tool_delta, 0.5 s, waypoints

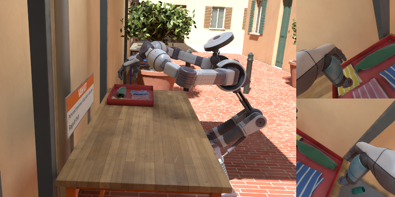R -126 436 2543, -9 100 0, -99 -9 -4, 76, tips 21 10 154, 30 106 155, 6 107 155. L -134 437 2230, -8 100 -1, 100 8 -1, 75, tips 21 -10 153, 30 -106 155, 6 -106 154. Base. Camera 1459, 1 26 97, 100 -4 0

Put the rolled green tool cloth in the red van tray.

R457443455493501494506t500497500i500503500m500503500 L451544457505500504505t500503500i500497500m500498500 B500500500
